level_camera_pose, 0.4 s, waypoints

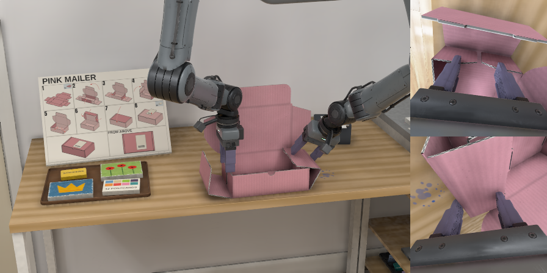R 284 763 1752, -45 78 44, -89 -42 -15, 59. L 48 765 1694, -1 100 0, -18 0 98, 60. Base. Camera 1585, -1 37 93, 100 2 0
R571691688455578544411458485059 L512691673499600500482500598060 B500500500

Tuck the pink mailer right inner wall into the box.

R568691687458579545409461484053 L512693673499600500482500598061
